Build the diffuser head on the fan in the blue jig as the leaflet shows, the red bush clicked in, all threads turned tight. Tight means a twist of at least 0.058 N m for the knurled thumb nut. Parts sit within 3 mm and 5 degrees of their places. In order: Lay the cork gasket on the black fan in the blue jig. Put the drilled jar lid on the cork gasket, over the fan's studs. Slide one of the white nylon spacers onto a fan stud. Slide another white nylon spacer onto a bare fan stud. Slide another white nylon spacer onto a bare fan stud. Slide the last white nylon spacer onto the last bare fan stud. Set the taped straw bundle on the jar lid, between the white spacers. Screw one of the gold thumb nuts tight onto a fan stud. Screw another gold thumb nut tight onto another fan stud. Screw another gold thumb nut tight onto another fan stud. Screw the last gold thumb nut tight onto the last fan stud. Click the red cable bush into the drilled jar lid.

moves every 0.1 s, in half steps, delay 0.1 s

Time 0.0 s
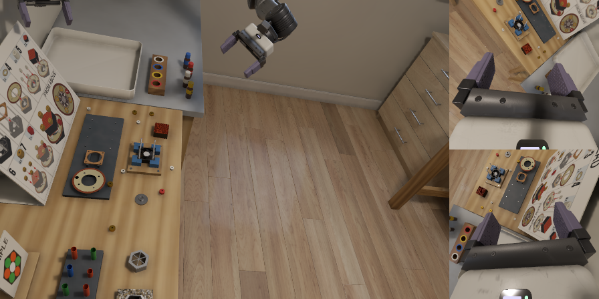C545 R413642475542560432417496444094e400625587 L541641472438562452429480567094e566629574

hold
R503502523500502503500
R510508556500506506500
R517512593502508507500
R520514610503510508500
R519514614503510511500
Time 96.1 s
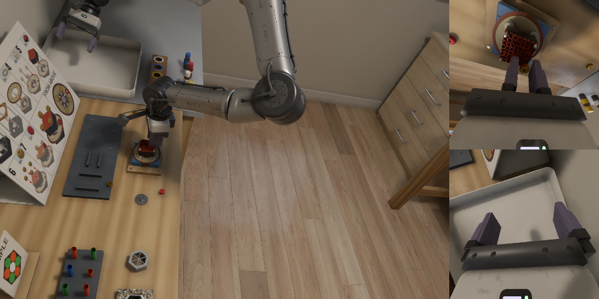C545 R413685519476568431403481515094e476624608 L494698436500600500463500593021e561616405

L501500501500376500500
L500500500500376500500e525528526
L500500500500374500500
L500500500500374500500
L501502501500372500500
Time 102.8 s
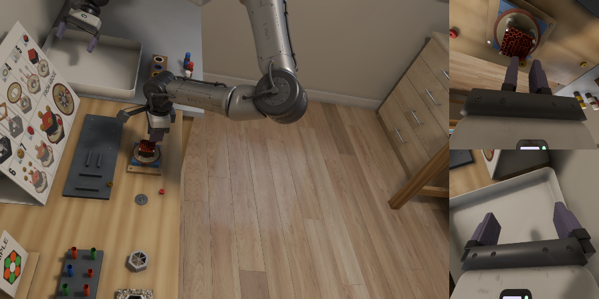C545 R413685519476568431403481515094e476624608 L493690438500600500464500593022e560613404

L473472557500394500500
L472490559500390500505
L470500557500388500500
L472502559500388500500
L473502557500388500500
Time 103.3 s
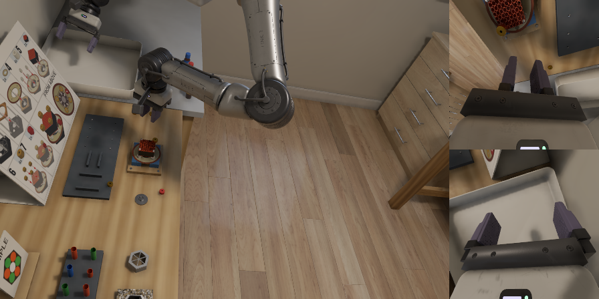C545 R413685519476568431403480515094e476624607 L486685451500600500404500527027e556629412

L473504557500386500504
L472504556500386500500
L472504559500388500500
L473504557500388500500
L473510557500388500503
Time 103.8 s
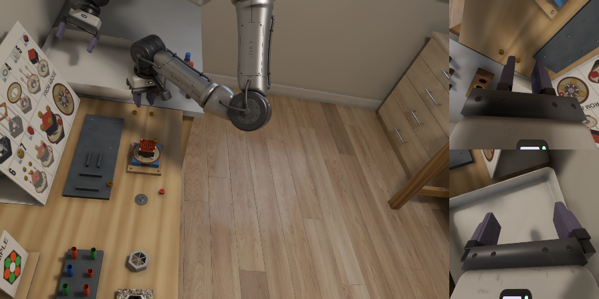C545 R413685519476568431403480515094e476624607 L479686466500600500425500433031e551648430

L473528557500392500500
L473548554500402500500
L481568540500434500500
L488576524499470501500
L496568510499492501500
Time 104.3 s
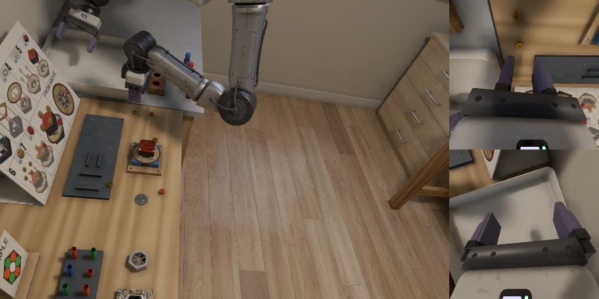C545 R413685519476568431403480515094e476624607 L473697479500600500494500400034e549660451

L497548506
L499526501500500500500
L499508501
hold
hold
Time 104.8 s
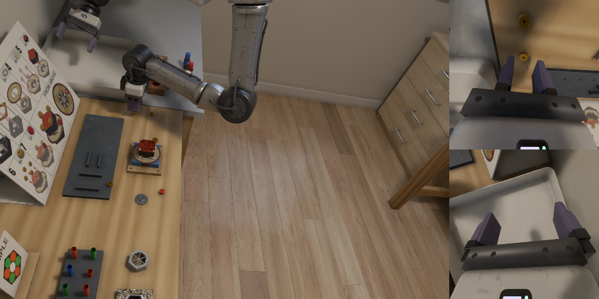C545 R413685519476568431403481515094e476624608 L472706480500600500496500400034e549661453

L501514501500500500496
L503528500
L503534500500500500496
L503528500
L500522500500502500495
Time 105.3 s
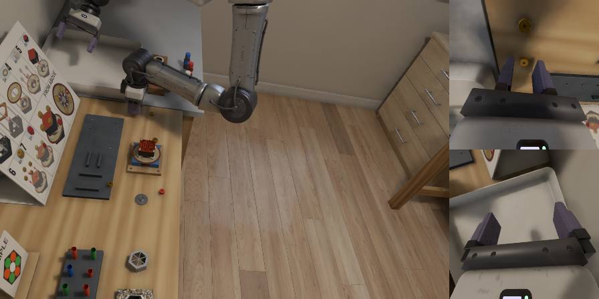C545 R413685519476568431403481515094e476624608 L473711480500600500496500400030e550661454

L500518500
hold
L500504500
hold
L500500500500498500496
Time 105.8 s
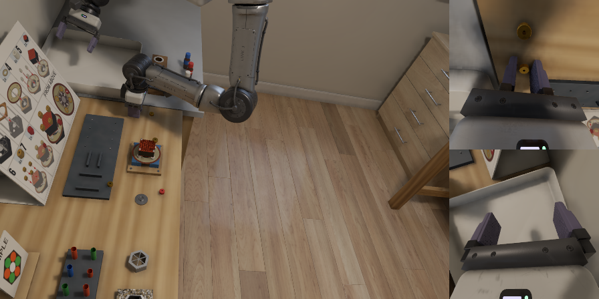C545 R413685519476568431403481515094e476624608 L473714480500600500495500400025e550661454

hold
L500500500500500500496
hold
L500500500500500500496
hold
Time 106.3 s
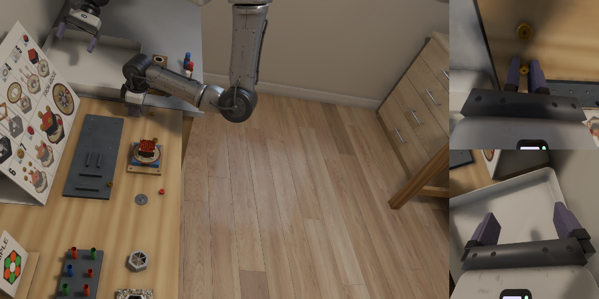C545 R413685519476568431403481515094e476624608 L473714480500600500496500400015e550661454

L500500500500500500496
hold
L500500500500500500496
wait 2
L501468496500492500505
L502438486500476500500e508494494
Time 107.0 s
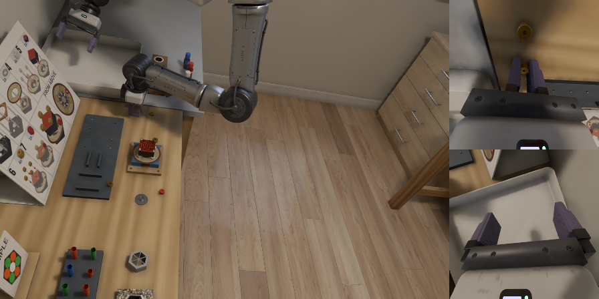C545 R413685519476568431403481515094e476624608 L473714480500600500496500400014e550661454

L506430467500444500500e520498505
L509442450500412500500e528502523
L514462442500392500500
L514478439500386500500
L514490436500386500500
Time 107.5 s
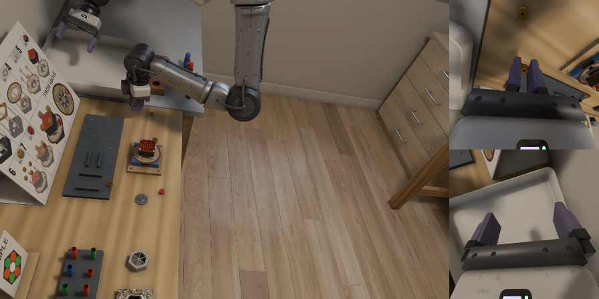C545 R413685519476568431403481515094e476624608 L475700469500600500559500419014e556662461

L511490436500386500500
L512492437499386499500
L512492437499386499500e492512555
L512492437499384499500e483512556
L512492435497386500500e472512556
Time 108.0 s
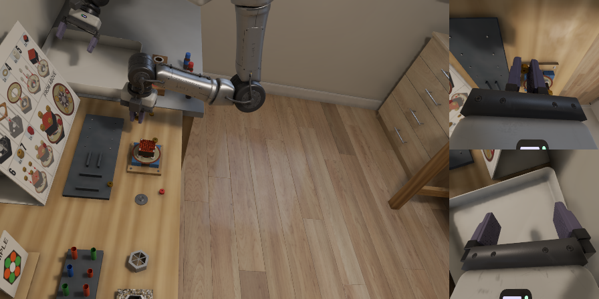C545 R413685519476568431403481515094e476624608 L478697453500600500600500507014e556665475

L512492437500386500500e459512558
L512492437500386500500e449512554
L512492437499386499500e438510548
L511492436499386499500e430508539
L510492440499392499500e427504530
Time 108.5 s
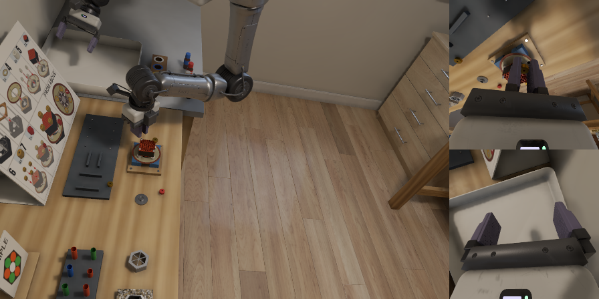C545 R413685519476568431403480515094e476624607 L482695437500600500546500589014e542667488

L508492447499404499500e430502522
L506494459499424499500e442500514
L503496470499446501500
L502496483499472501500
hold
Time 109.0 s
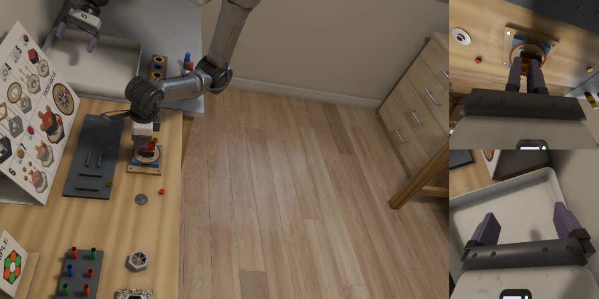C545 R413685519476568431403480515094e476624608 L485694426500600500478500598014e529667492

L499500499
hold
hold
L499510501
L499520501
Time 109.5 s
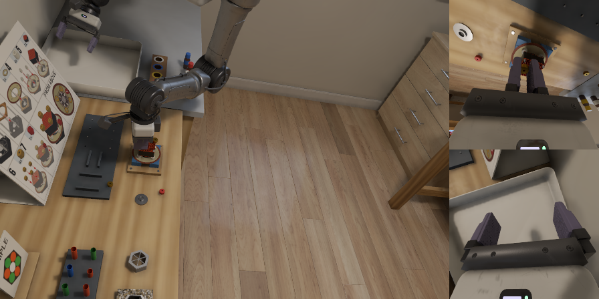C545 R413685519476568431403481515094e476624608 L485694426500600500477500597014e529667492

L499522501
L500514500500508500500
L500506500500550500500
L500502500500596500500e569502444
L500500500500620500500
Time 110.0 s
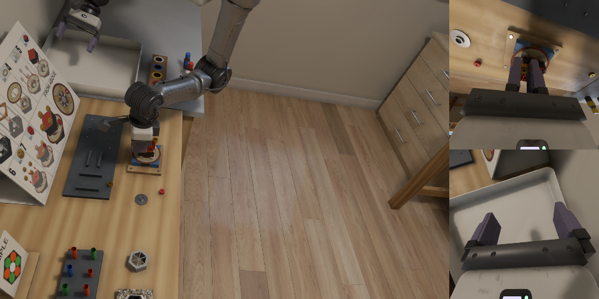C545 R413685519476568431403480515094e476624608 L484698426500600500500500600014e536668487

L500500500500624500500e583492419
L500500500500626500500
L501500499500626500500
L500500500500626500500
L500500500500626500500
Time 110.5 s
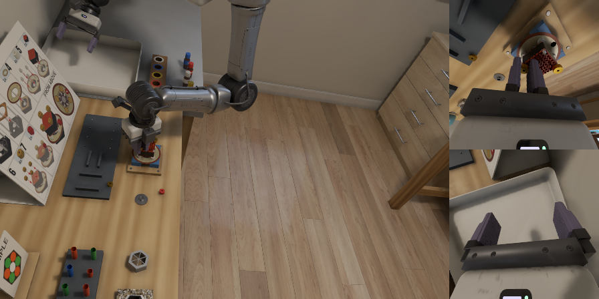C545 R413685519476568431403481515094e476624608 L484698426500600500589500545014e554664466

L499500499501626501500
L499500499501626501500e539460413
L499500499500626500500
L499500499500626500500
L499500499500626500500
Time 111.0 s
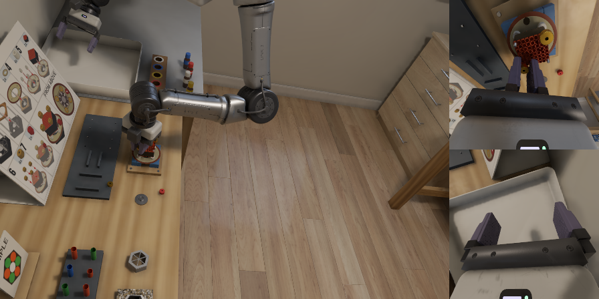C545 R413685519476568431403481515094e476624608 L485698426500600500579500439014e564654446

L499500499500626500500
L499500499499626501500
L499500499500626500500
L497500500500626500500
L497502500500626500500
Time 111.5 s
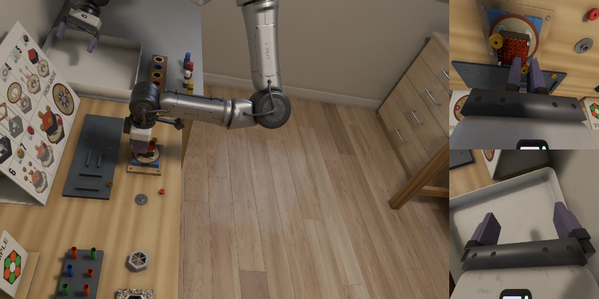C545 R413685519476568431403481515094e476624608 L485698426500600500480500402014e566643430

L499502501500624500500
L499500501499626501500
L499500501500626500500
L499502501500626500500
L497502500500626500500
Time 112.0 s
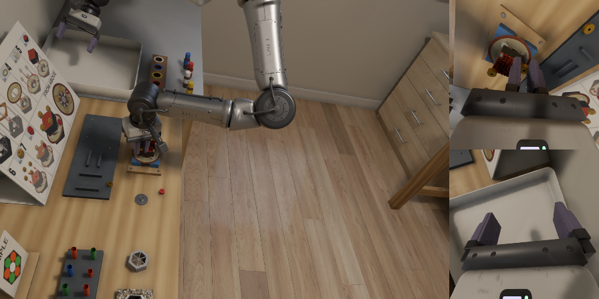C545 R413685519476568431403481515094e476624608 L485698426500600500403500474014e564634419

L499500501500626500500
L499500501500626500500
L500500500500626500510
L500500500500626500507
L500500500500618500500
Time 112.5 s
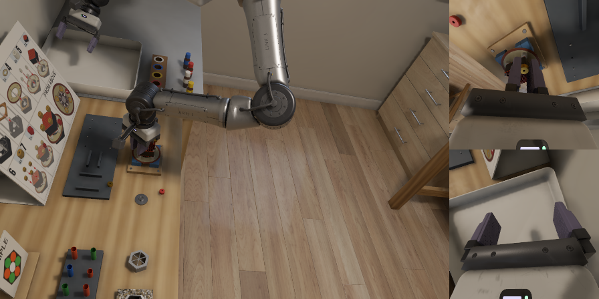C545 R413685519476568431403481515094e476624608 L484698426500600500435500576014e560625411

L500500500500576500500
L500500500500530500500
hold
hold
hold
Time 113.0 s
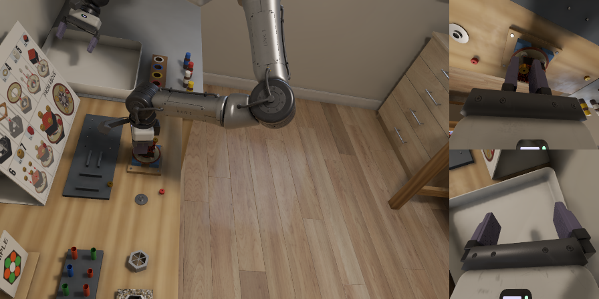C545 R413685519476568431403481515094e476624608 L484698426500600500475500597021e559623409

hold
L500500500500450500500
L500500500500402500500
L501502501500376500500
L500500500500374500500
L500500500500374500500
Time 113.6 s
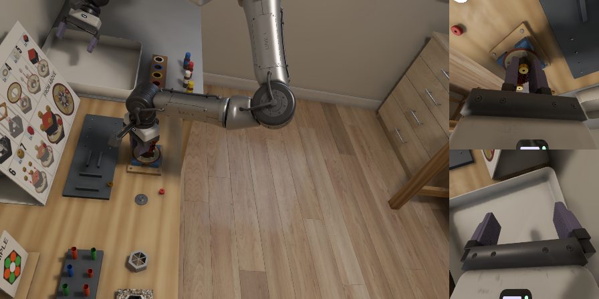C545 R413685519476568431403481515094e476624608 L484698426500600500414500551021e562629414

L500500500500374500500
L500502500500374500500
L500500500500374500500
L500500500500374500500
L500500500500374500500
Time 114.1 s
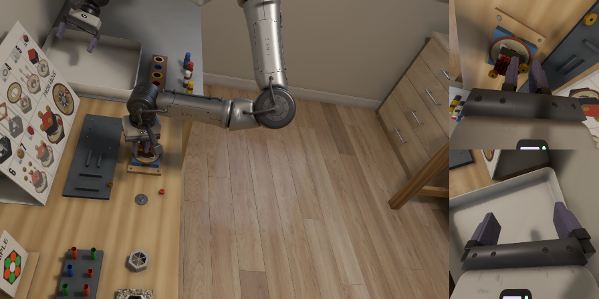C545 R413685519476568431403481515094e476624608 L484698426500600500416500446021e565637423

L499502501500374500500
L499500501499374499500
L500500500499374499500
L500500500500374500500
L500502500500374500500
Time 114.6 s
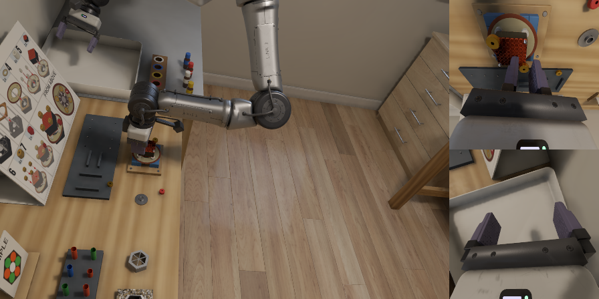C545 R413685519476568431403481515094e476624607 L484698426500600500512500401021e566647435

L500500500500374500500
L500500500500374500500
L500500500500374500500e481544575
L500500500500374500500
L499500501500374500500
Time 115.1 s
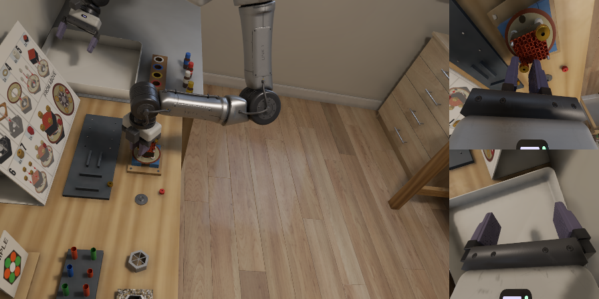C545 R413685519476568431403481515094e476624607 L484698426500600500595501468021e561658453

L500500500499376499500
L500500500499376499500
L499500501499374499500
L499500501500374500500
L499500501500374500500e436518580
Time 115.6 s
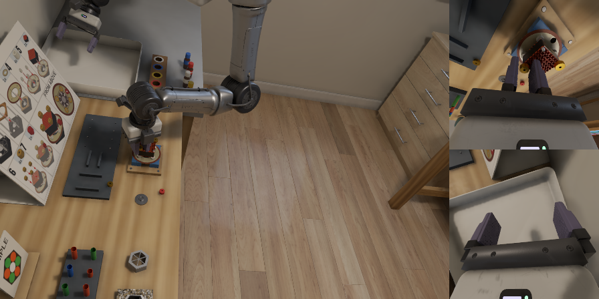C545 R413685519476568431403480515094e476624607 L484698426500600500570500571021e549666474

L500500500499374499496
L499500499499374499500
L497500500500384500496e421500569
L499500501500426500500
L501500499499478499500
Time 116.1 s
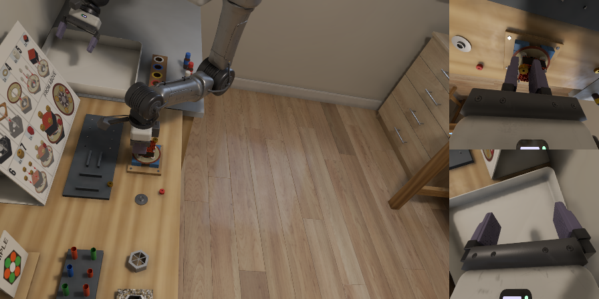C545 R413685519475568431403480515094e476624607 L484698426500600501479499598017e531667491

L501500499499544499496
L499500499499596501500e566502442
L500500497500622500496
L501500499500628500496
L499498499500628500500e574482413
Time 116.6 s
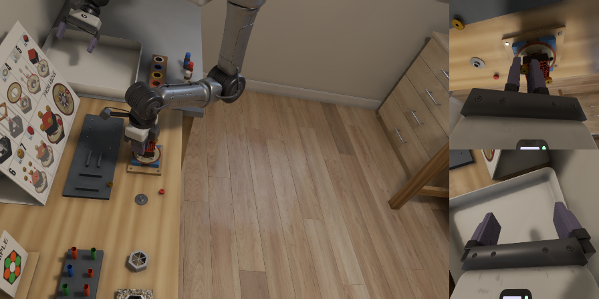C545 R413685519476568431403481515094e476624608 L485698426501600500552500586015e545667479

L499498499501628501496
L500500500501626501505
L500500500501626501500
L499498499500626500500
L499498499500626500500
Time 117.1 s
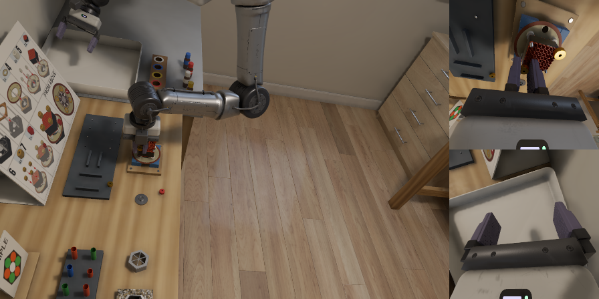C545 R413685519476568431403481515094e476624608 L485698426500600500600500491015e560660457

L499498499500626500500
L499498499501626501500
L499500499500626500500
L499500499500626500500
L497500500500626500500
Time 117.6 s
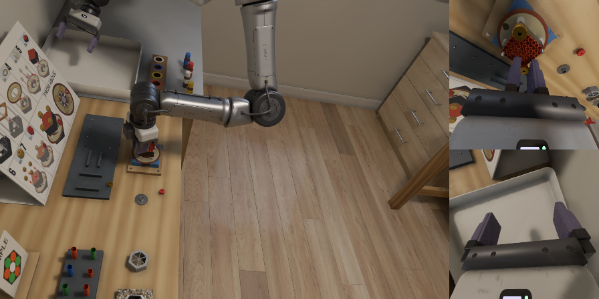C545 R413685519476568431403481515094e476624608 L485698426500600500535500406015e565650439

L499500501500626500500
L499500501500626500500
L499500501500624500500
L499500501500626500500
L499500501500626500500
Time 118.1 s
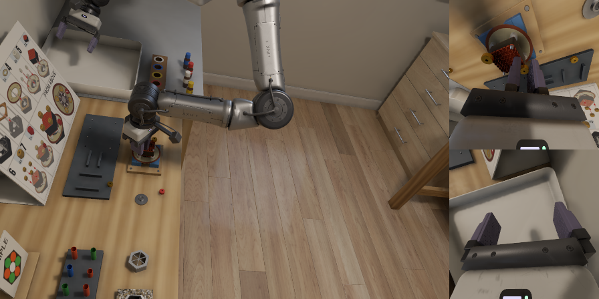C545 R413685519476568431403481515094e476624608 L485698426500600500432500427015e565640426

L500500500500626500500
L499500499500626500500
L500500500500626500500
L500500500500626500500
L500500500500626500500
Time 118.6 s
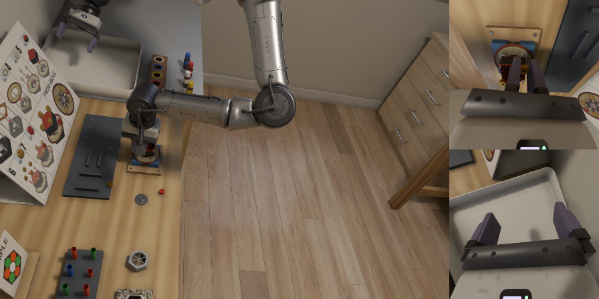C545 R413685519476568431403481515094e476624608 L485698426500600500405500530015e563630416

L500500500500626500510
L500500500500626500506
L500500500500618500500
L500500500500576500500
L500500500500530500500
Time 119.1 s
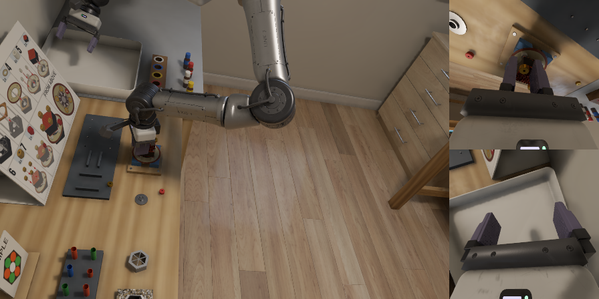C545 R413685519476568431403481515094e476624608 L484698426500600500472500596021e559623409

hold
hold
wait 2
L500500500500450500500
L500500500500402500500
L499500501500376500500
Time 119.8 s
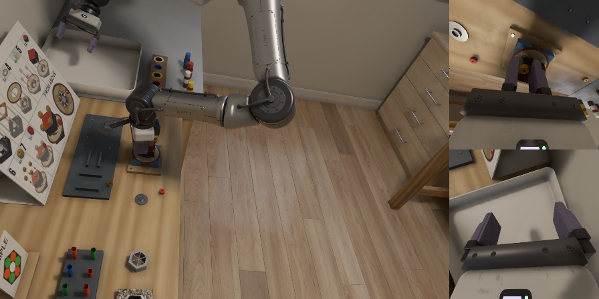C545 R413685519476568431403481515094e476624608 L485698426500600500454500589021e560625411

L500500500500374500500
L500500500500374500500
L500500500500374500500
L499500501500374500500
L500500500500374500500
